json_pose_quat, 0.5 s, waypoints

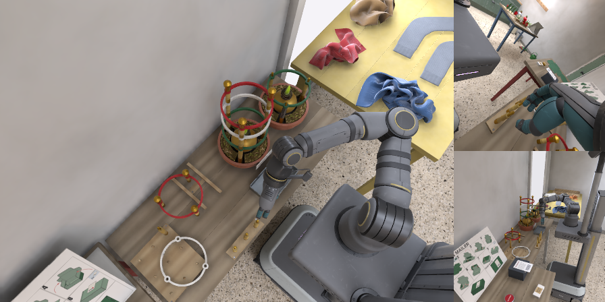R 312 133 186, 0 4 -100, -23 97 4, 25, tips 13 21 104, 20 58 106, 6 58 105. Base. Camera 255 350 1106, 27 -28 -92, -75 -66 -2
{"arm": {"position": [0.312, 0.133, 0.186], "rotation": [0.000, -0.116, 0.993, 0.019], "gripper": 0.025, "thumb": [0.013, 0.021, 0.104], "index": [0.020, 0.058, 0.106], "middle": [0.006, 0.058, 0.105]}, "base": [0.000, 0.000, 0.000]}

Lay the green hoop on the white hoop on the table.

{"arm": {"position": [0.332, 0.065, 0.232], "rotation": [0.001, 0.082, 0.996, 0.045], "gripper": 0.026, "thumb": [0.013, 0.020, 0.104], "index": [0.020, 0.059, 0.106]}}
